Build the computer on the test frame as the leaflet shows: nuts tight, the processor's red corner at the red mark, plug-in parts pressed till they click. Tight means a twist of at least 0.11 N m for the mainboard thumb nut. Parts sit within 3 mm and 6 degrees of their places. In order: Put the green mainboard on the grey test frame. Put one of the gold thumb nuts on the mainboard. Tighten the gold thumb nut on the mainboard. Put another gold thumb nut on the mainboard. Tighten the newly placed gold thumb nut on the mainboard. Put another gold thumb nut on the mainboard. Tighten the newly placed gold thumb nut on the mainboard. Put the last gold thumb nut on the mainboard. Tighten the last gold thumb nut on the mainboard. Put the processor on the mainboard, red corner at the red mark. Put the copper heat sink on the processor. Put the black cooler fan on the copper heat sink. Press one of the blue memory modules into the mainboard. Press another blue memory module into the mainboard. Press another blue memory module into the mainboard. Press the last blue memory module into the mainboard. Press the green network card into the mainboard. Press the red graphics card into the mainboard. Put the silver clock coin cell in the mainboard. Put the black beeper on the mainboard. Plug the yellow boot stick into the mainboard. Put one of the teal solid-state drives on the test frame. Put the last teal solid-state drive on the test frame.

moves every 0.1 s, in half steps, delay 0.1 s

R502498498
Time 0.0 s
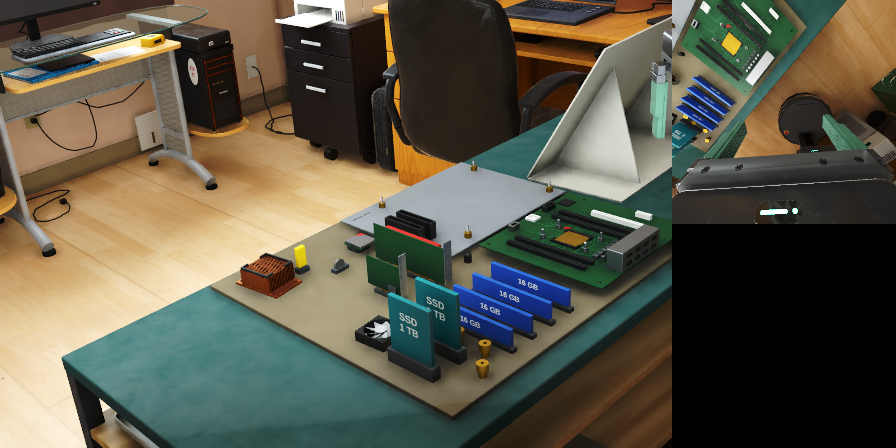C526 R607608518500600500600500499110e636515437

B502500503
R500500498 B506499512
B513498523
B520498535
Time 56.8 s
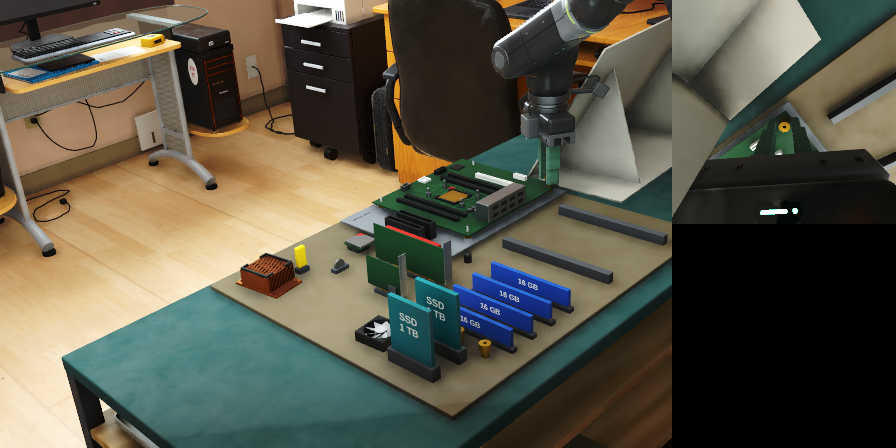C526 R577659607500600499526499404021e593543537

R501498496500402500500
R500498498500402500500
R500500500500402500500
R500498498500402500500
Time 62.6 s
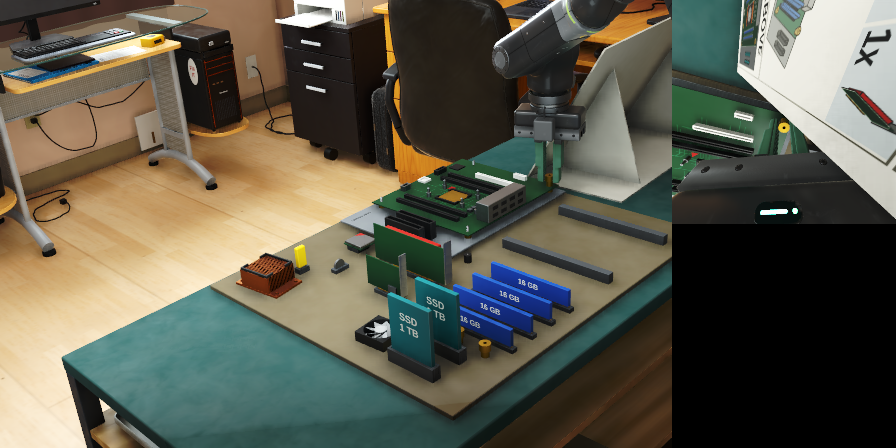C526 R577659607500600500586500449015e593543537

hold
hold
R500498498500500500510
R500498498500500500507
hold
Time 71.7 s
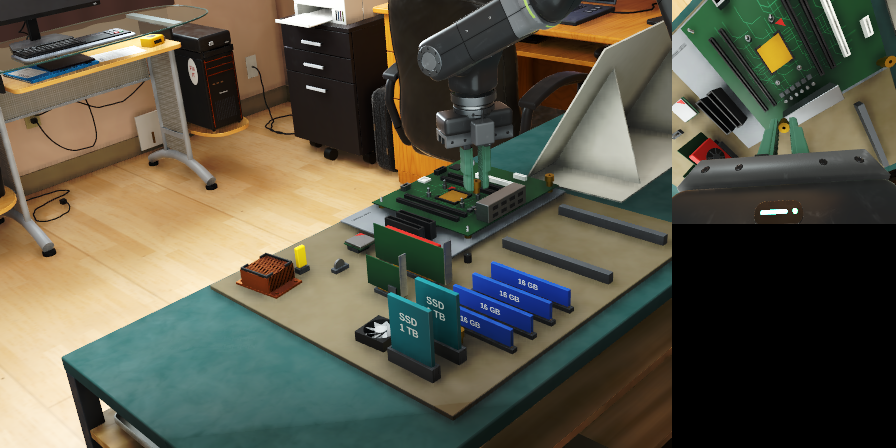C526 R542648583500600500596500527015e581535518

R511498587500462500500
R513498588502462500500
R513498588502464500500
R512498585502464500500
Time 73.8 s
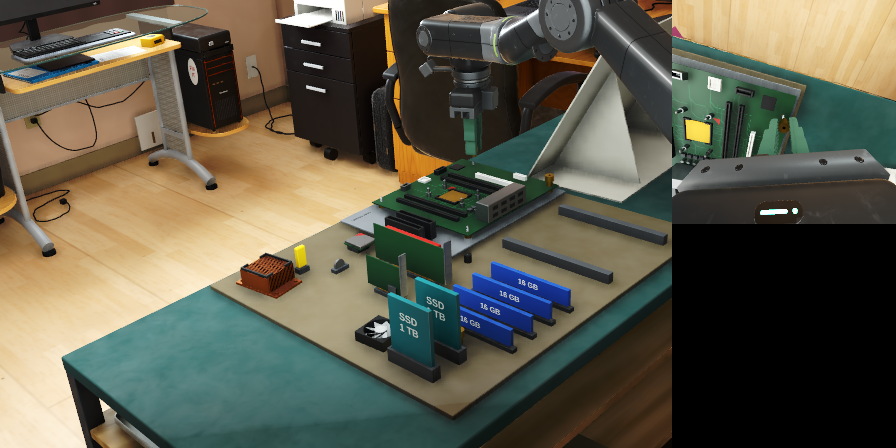C526 R549655639500600500546500589015e578574554

hold
R501498496
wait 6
R500504498
R500510498
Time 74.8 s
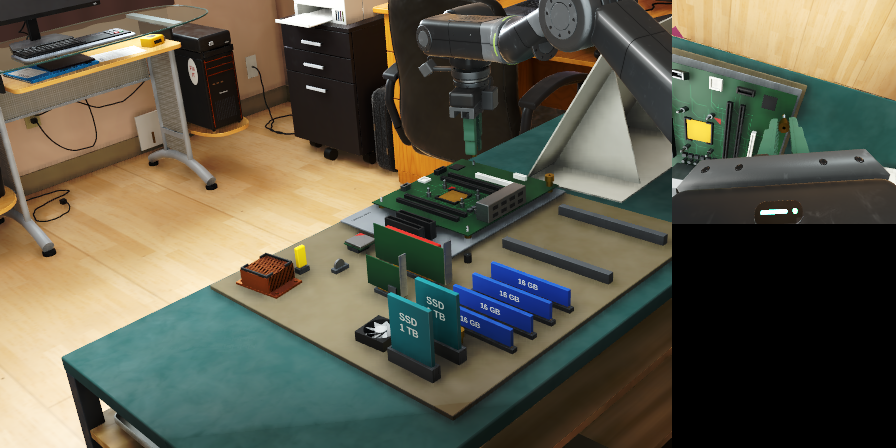C526 R549655639500600500546500589015e578573554

R500512498
R500512498
R501510496
R501508496
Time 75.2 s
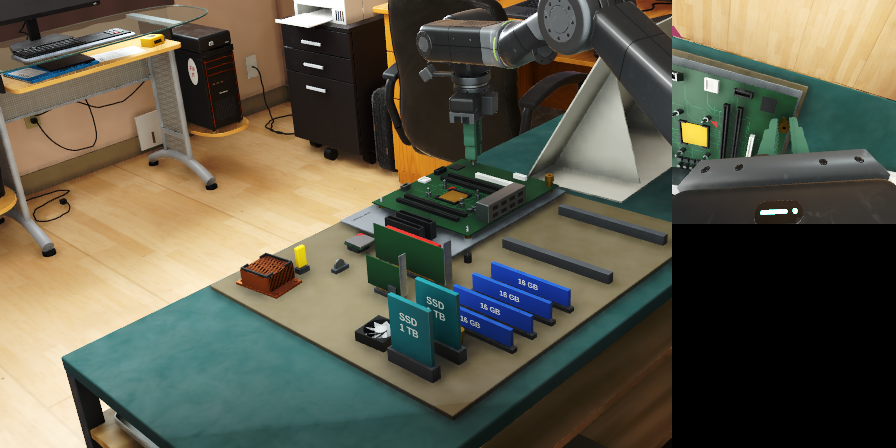C526 R549658639500600500546500589015e578575554

hold
R500500498
hold
hold
R500500498500542500500
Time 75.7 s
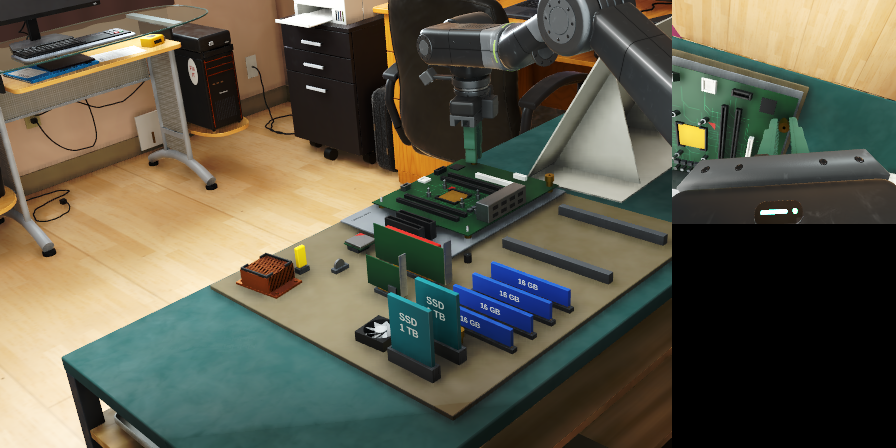C526 R549659639500600500546500589014e578575554

R500500498500586500500
R500500498500602500500
R500500498500602500500
R500500498500602500500
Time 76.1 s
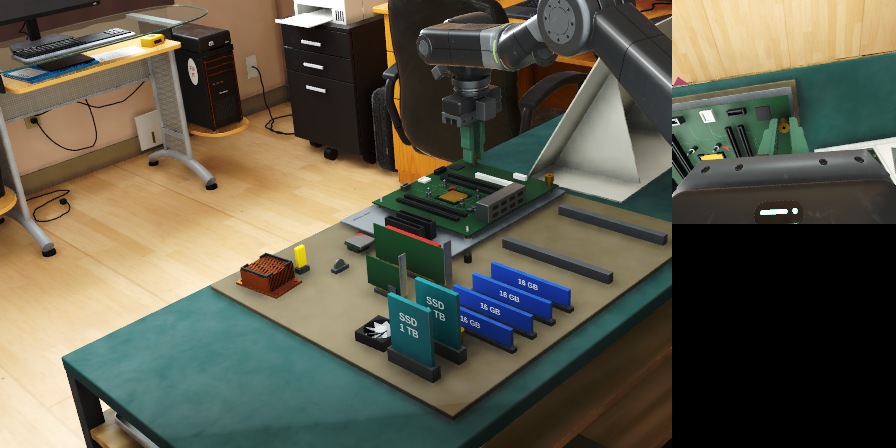C526 R549659639500600500584500555014e578575554

R500500498500602500500
R500500498500602500500
R500500498500602500500
R500500498500602500500
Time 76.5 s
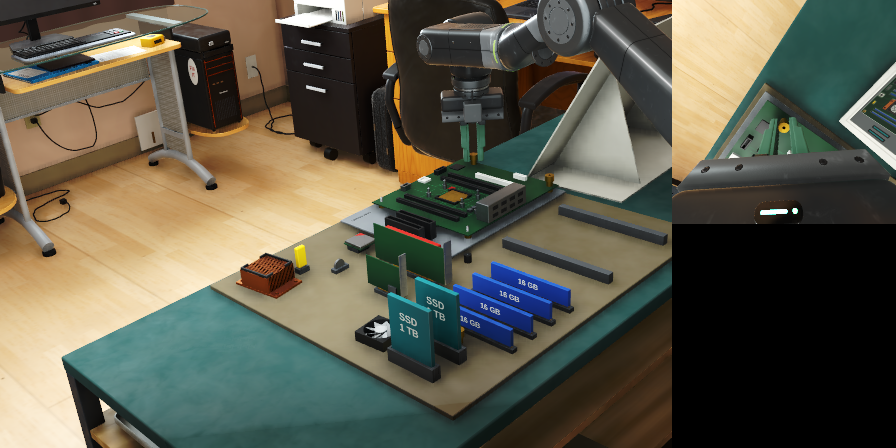C526 R549659639500600500598500481014e578575554

R500500498500602500500
R500500498500602500500
R500500498500602500500
R502500498500602500500
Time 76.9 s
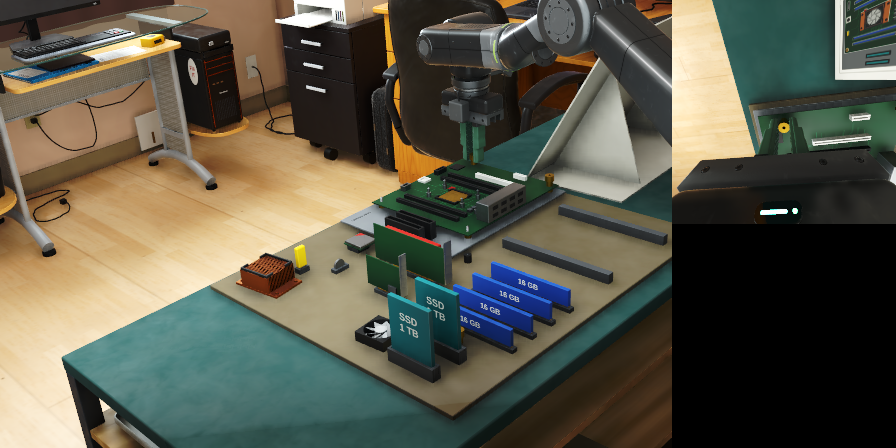C526 R549659639500600500557500418014e578575554

R502500498500602500500
R502500498500604500500
R500500498500604500500
R501500496500602500500
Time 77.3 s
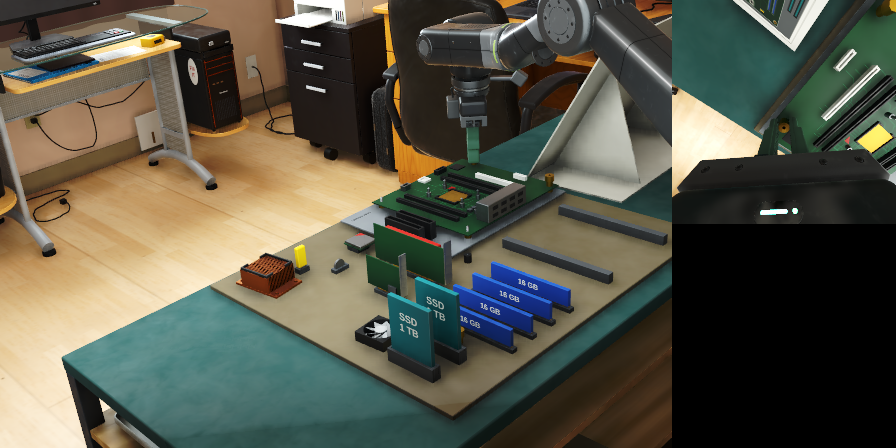C526 R549659639500600500482500402014e578575554

R501500496500594500500
R501500496500560500500
R501500496500522500510
R501500496500504500506
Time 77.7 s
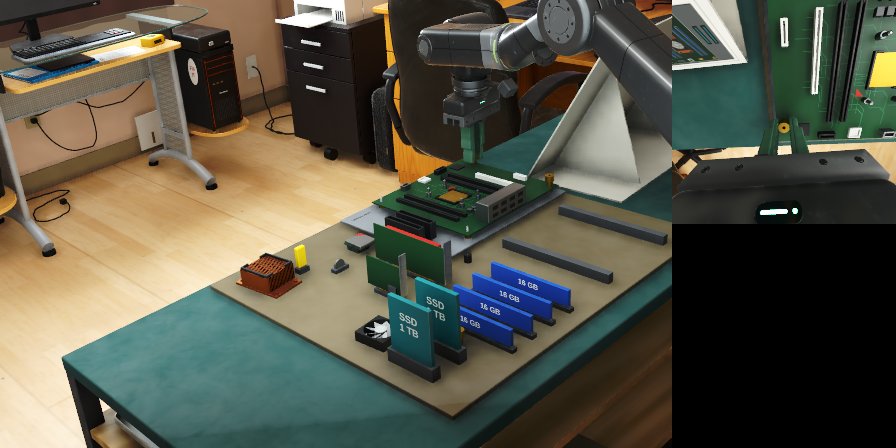C526 R549659639500600500427500432014e578575554

R501500496500492500500
R501500496500454500500
R501500496500416500500
R500498498500400500500
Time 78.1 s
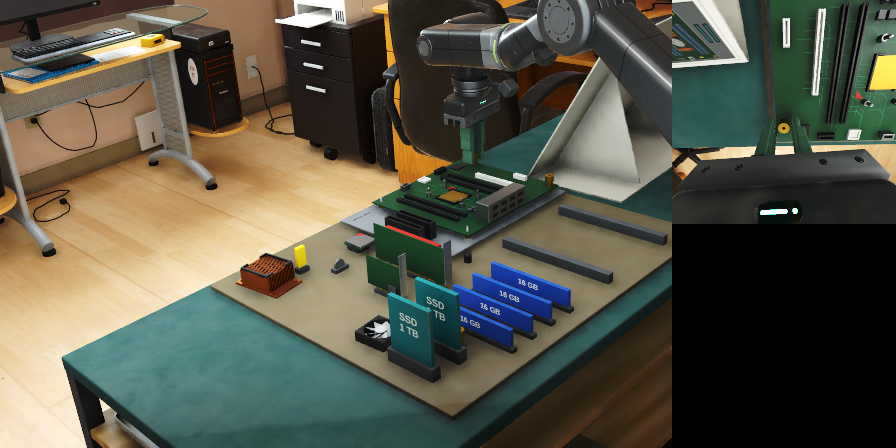C526 R549660639500600500436500423020e578575554

R500496498500396500500
R500498498500396500500
R500498498500398500500
R500498498500398500500
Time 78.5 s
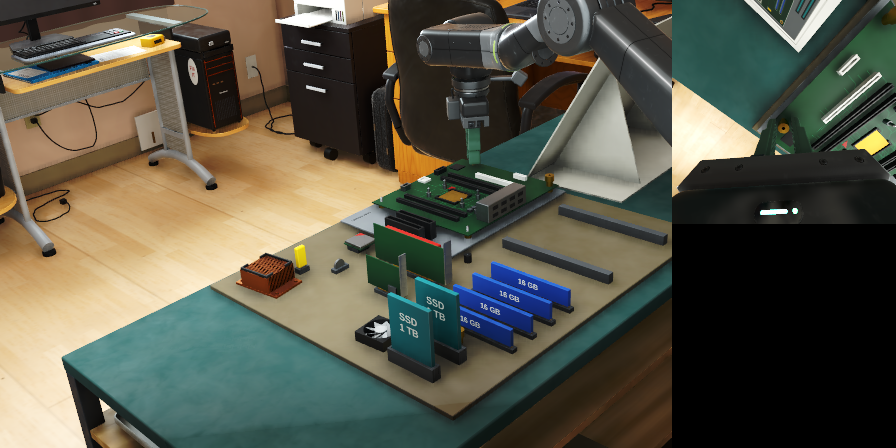C526 R549660639500600500509500400020e578575554

R500498498500398500500
R500498498500398500500
R500498498500398500500
R500498498500396500500
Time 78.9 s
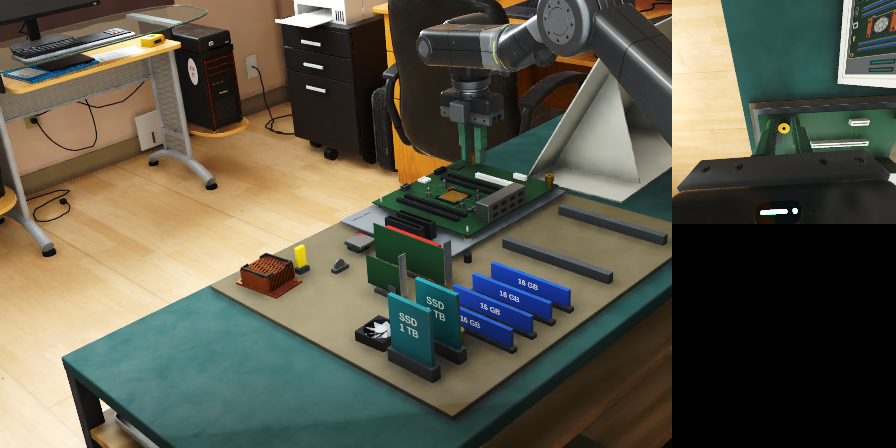C526 R549660639500600500576500435020e578575554

R501498496500396500500
R501498496500398500500
R500498498500398500500
R500498498500398500500
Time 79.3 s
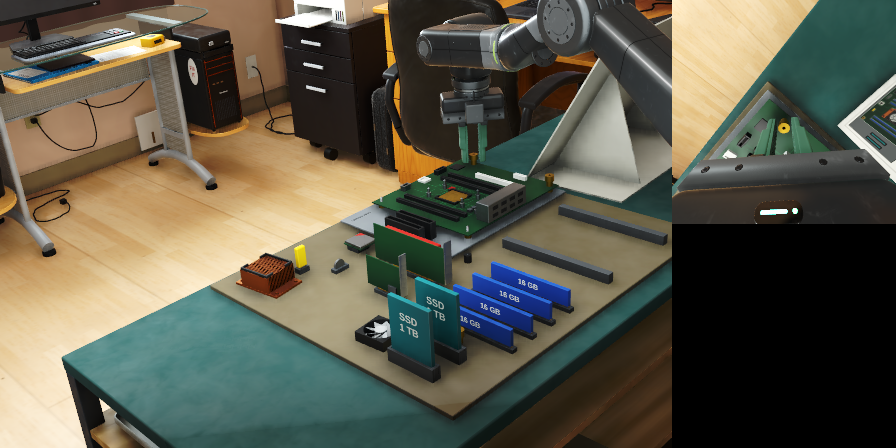C526 R549660639500600500600500509020e578575554

R500498498500398500500
R500498498500398500500
R500498498500396500500
R501498496500396500500
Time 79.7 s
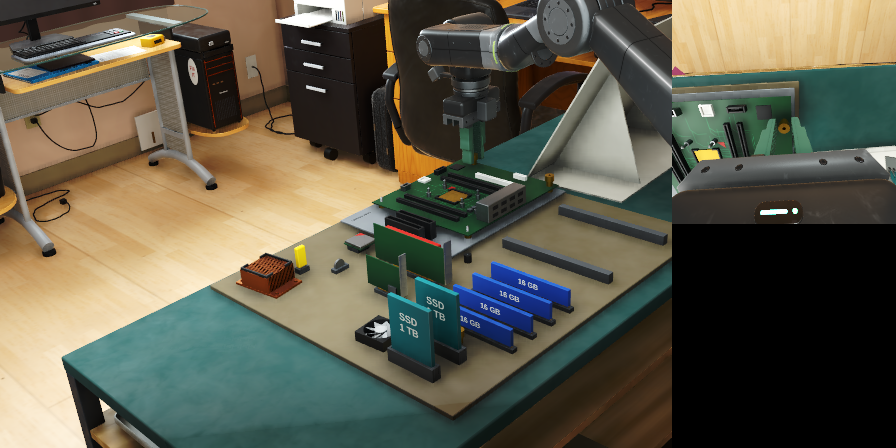C526 R549660639500600500565500576020e578575555

R501498496500398500500
R500498498500398500500
R500498498500398500500
R500498498500398500500
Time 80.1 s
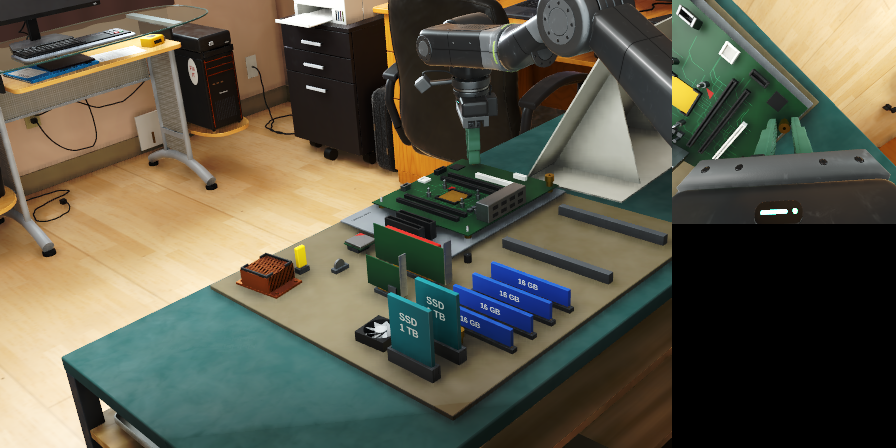C526 R549660639500600500491500600020e578575555

R500498498502398500500
R500498498500398502500
R501498496500396500500
R502498498502396500500
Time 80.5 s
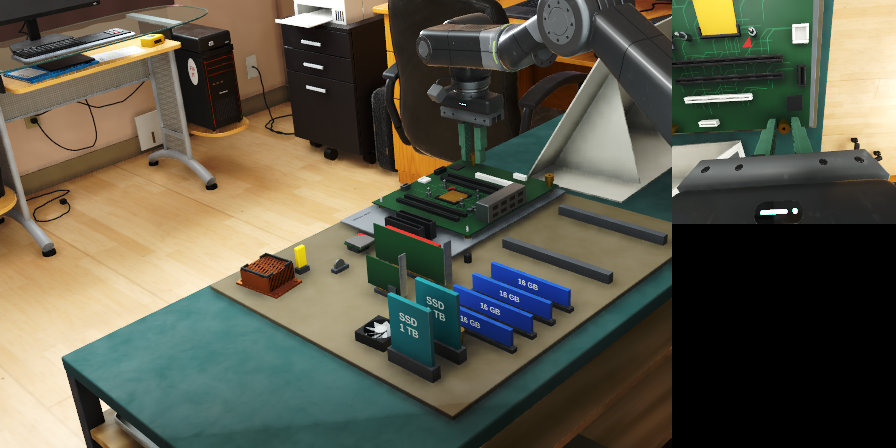C526 R549659639500600500424500565020e578575555

R500498498500404500500
R500496498500444500500
R500498498500482500479
hold
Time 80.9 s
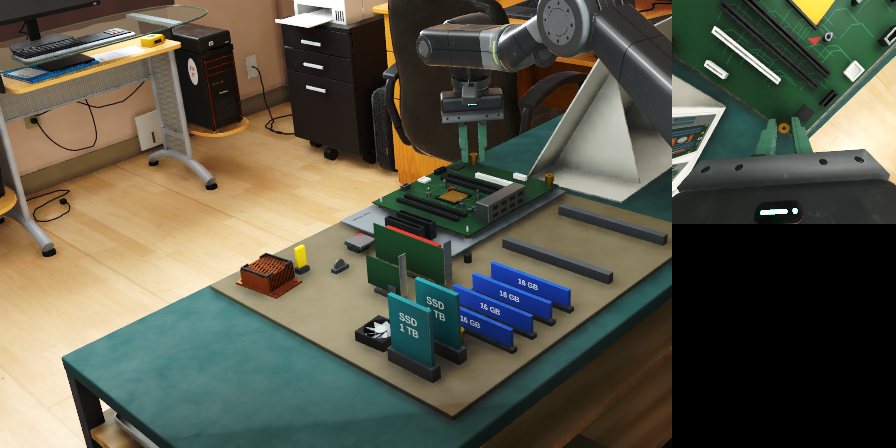C526 R549660639500600500400500506020e578575554

hold
R501498496500500500500
hold
hold
hold
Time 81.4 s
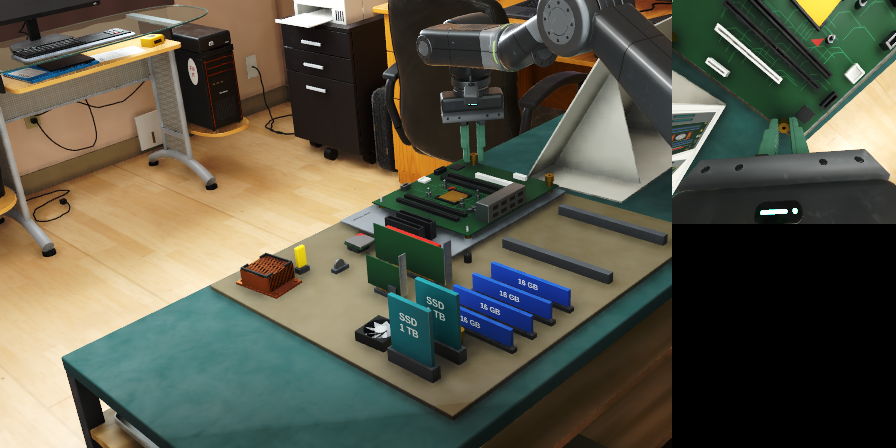C526 R549659639500600500400500505014e578575554

hold
R501498496500542500500
R501498496500586500500
R501498496500602500500
R501498496500604500500
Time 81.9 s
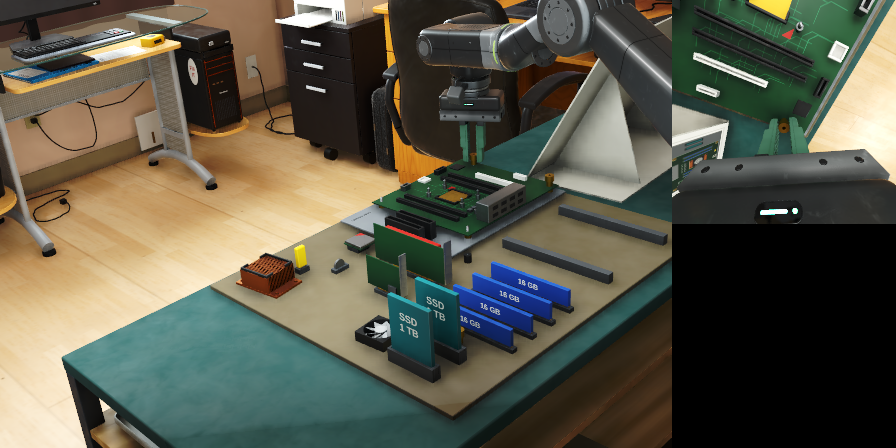C526 R549659639500600500410500544014e578575554

R501498496500604500500
R500498498500604500500
R500498498500604500500
R500498498500604500500
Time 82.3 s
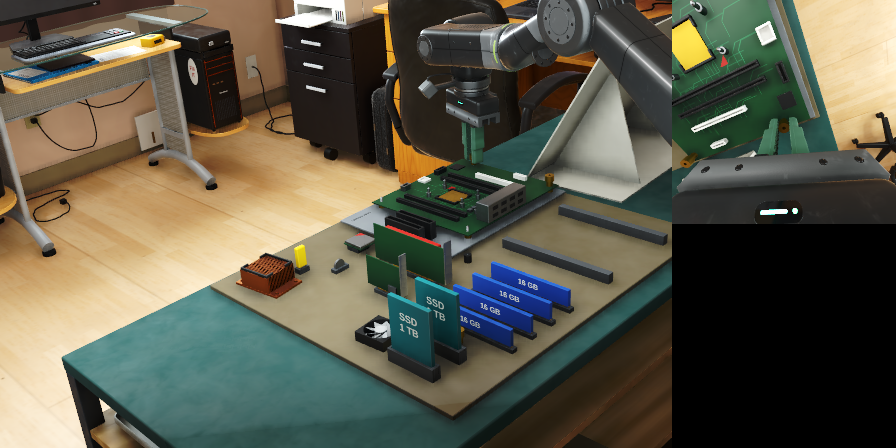C526 R549660639500600500468500595014e578575555

R500498498500604500500
R500498498500602500500
R500498498500602500500
R500498498500602500500
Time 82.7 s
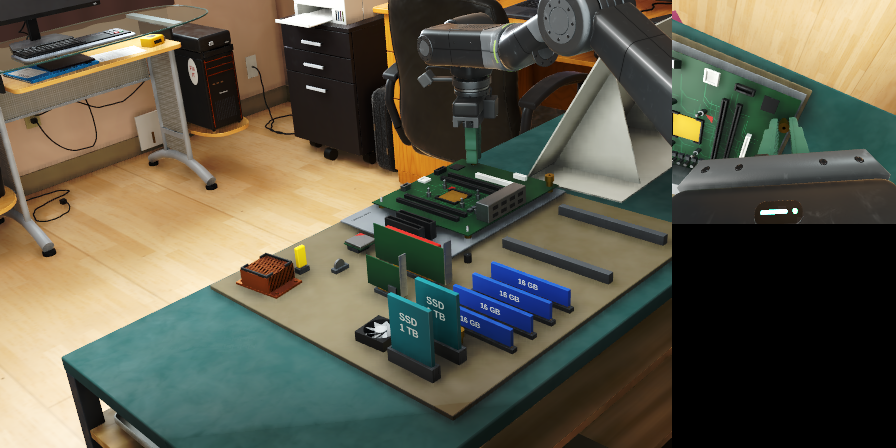C526 R549660639500600500545500589014e578575554

R500498498500602500500
R500498498500604500500
R500498498500604500500
R500498498500602500500
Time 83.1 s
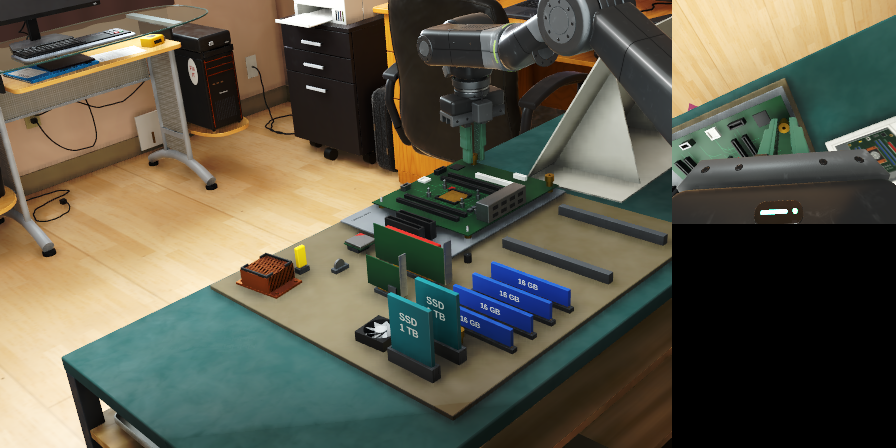C526 R549660639500600500595500531014e578575554

R500498498500602500500
R500498498500602500500
R500498498500602500500
R500498498500604500500
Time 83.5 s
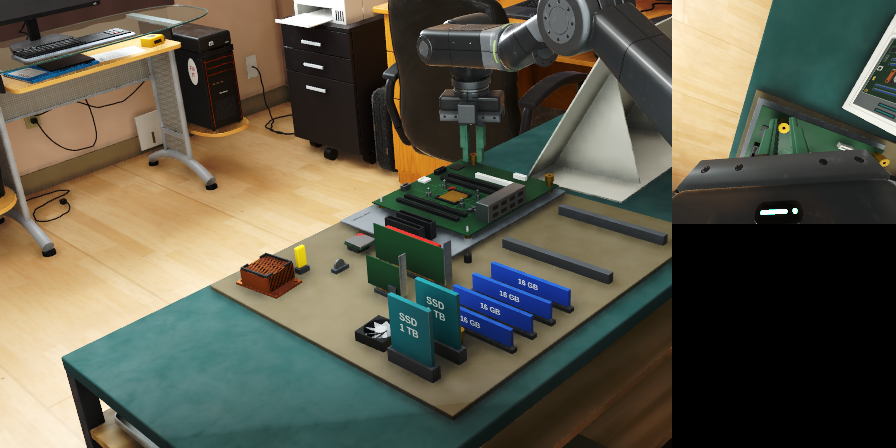C526 R549660639500600500590500455014e578575554

R500498498500604500500
R500498498500602500500
R500498498500602500500
R500498498500602500500
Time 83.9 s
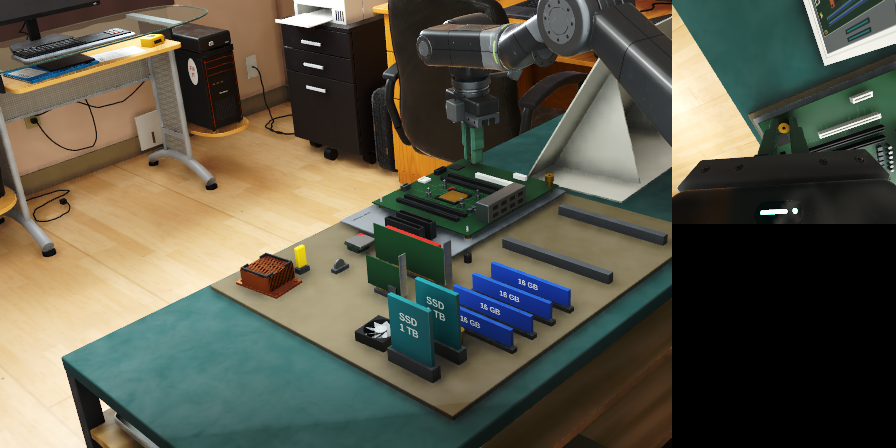C526 R549660639500600500532500405014e578575554

R502498498500602500500
R502498498500604500500
R500498498500604500500
R501498496500596500500
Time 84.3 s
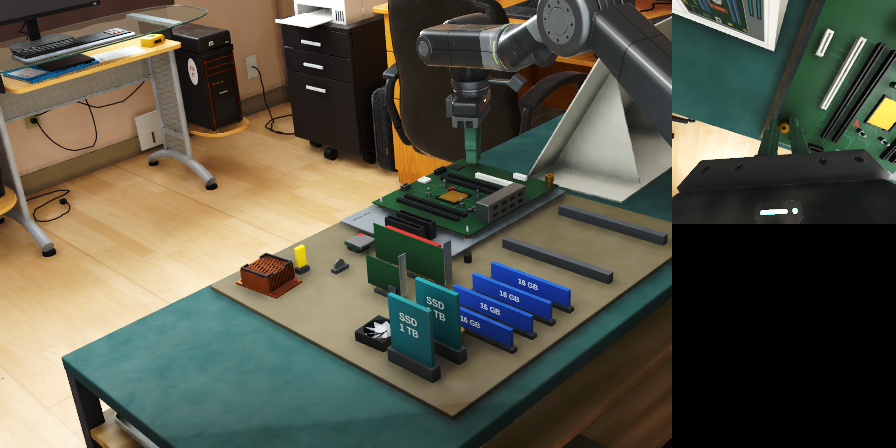C526 R549660639500600500455500411014e578575554

R501498496500560500500
R501498496500522500510
R501498496500504500506
R501498496500498500500
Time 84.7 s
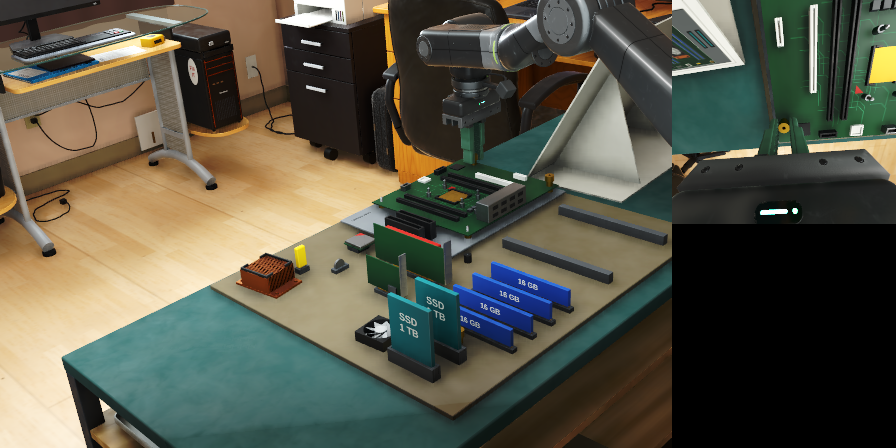C526 R549660639500600500425500433014e578575554

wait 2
R500496498
hold
R500498498
hold
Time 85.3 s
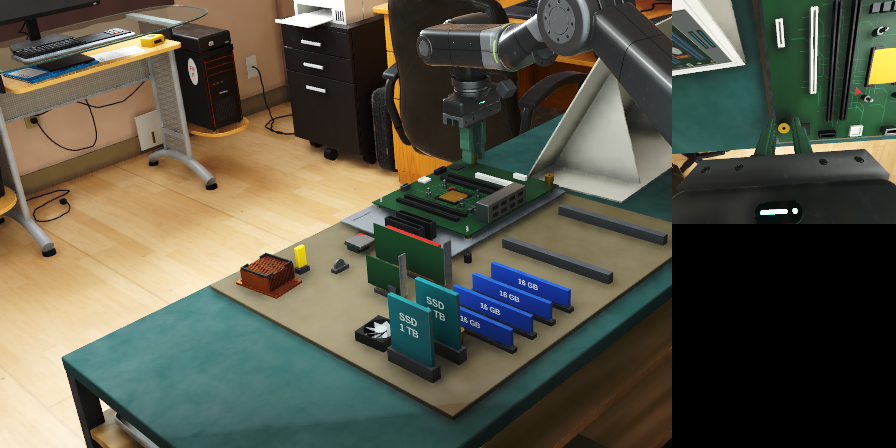C526 R549659639500600500426500433020e578575554

hold
R500498498500456500500
R500498498500412500500
R500498498500398500500
R500498498500398500500
